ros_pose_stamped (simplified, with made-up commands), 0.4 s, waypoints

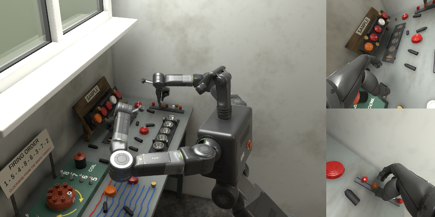R 598 -429 67, 0 0 -100, 22 -97 0, 29, tips 15 24 124, 24 69 126, 7 69 125, -10 40 66, -22 39 60. L 540 122 154, 0 0 -100, -87 50 0, 74, tips 15 -2 124, 24 -91 125, 6 -91 125, -10 -40 66, -21 -39 60. Base. Camera -294 1261 1132, 39 -77 -51, -88 -47 2
right_pose: {position: {x: 0.5981, y: -0.4293, z: 0.0667}, orientation: {x: 0.994, y: 0.112, z: -0.001, w: 0.000}}
right_gripper: {position: 0.0293}
right_thumb: {thumb_x: 0.0150, thumb_y: 0.0245, thumb_z: 0.1245}
right_index: {index_x: 0.0236, index_y: 0.0685, index_z: 0.1255}
right_middle: {middle_x: 0.0066, middle_y: 0.0691, middle_z: 0.1255}
right_ring: {ring_x: -0.0097, ring_y: 0.0401, ring_z: 0.0664}
right_little: {little_x: -0.0217, little_y: 0.0392, little_z: 0.0600}
left_pose: {position: {x: 0.5399, y: 0.1219, z: 0.1544}, orientation: {x: -0.499, y: 0.867, z: 0.000, w: 0.001}}
left_gripper: {position: 0.0743}
left_thumb: {thumb_x: 0.0152, thumb_y: -0.0018, thumb_z: 0.1243}
left_index: {index_x: 0.0240, index_y: -0.0913, index_z: 0.1255}
left_middle: {middle_x: 0.0061, middle_y: -0.0909, middle_z: 0.1252}
left_ring: {ring_x: -0.0098, ring_y: -0.0399, ring_z: 0.0661}
left_little: {little_x: -0.0209, little_y: -0.0387, little_z: 0.0598}
base: {forward: 0.0000, left: 0.0000, turn_left: 0.000}

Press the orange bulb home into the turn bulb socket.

right_pose: {position: {x: 0.5984, y: -0.4287, z: 0.0571}, orientation: {x: 0.993, y: 0.113, z: 0.003, w: 0.022}}
right_gripper: {position: 0.0185}
right_thumb: {thumb_x: 0.0150, thumb_y: 0.0305, thumb_z: 0.1245}
right_index: {index_x: 0.0236, index_y: 0.0635, index_z: 0.1255}
right_middle: {middle_x: 0.0066, middle_y: 0.0641, middle_z: 0.1255}
right_ring: {ring_x: -0.0097, ring_y: 0.0408, ring_z: 0.0657}
right_little: {little_x: -0.0215, little_y: 0.0392, little_z: 0.0601}
left_pose: {position: {x: 0.5395, y: 0.1217, z: 0.1541}, orientation: {x: -0.499, y: 0.866, z: 0.000, w: 0.000}}
left_gripper: {position: 0.0745}
left_thumb: {thumb_x: 0.0153, thumb_y: -0.0019, thumb_z: 0.1243}
left_index: {index_x: 0.0240, index_y: -0.0915, index_z: 0.1255}
left_middle: {middle_x: 0.0061, middle_y: -0.0911, middle_z: 0.1252}
left_ring: {ring_x: -0.0099, ring_y: -0.0400, ring_z: 0.0660}
left_little: {little_x: -0.0206, little_y: -0.0386, little_z: 0.0598}
base: {forward: -0.0001, left: 0.0001, turn_left: 0.000}
